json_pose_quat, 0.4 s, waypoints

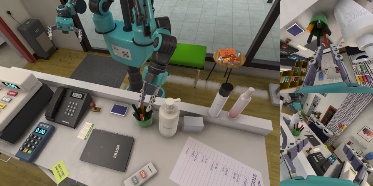R 464 8 322, 65 76 -7, 72 -58 39, 116. L 534 496 184, 54 -6 -84, 4 100 -4, 27. Camera 819 722 743, -46 -39 -79, -54 84 -10
{"right": {"position": [0.464, 0.008, 0.322], "rotation": [0.158, -0.591, -0.432, -0.663], "gripper": 0.116}, "left": {"position": [0.534, 0.496, 0.184], "rotation": [0.284, 0.015, 0.958, -0.027], "gripper": 0.027}}

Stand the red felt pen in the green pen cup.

{"right": {"position": [0.463, 0.007, 0.322]}, "left": {"position": [0.509, 0.500, 0.248], "rotation": [0.287, 0.016, 0.957, -0.025], "gripper": 0.050}}
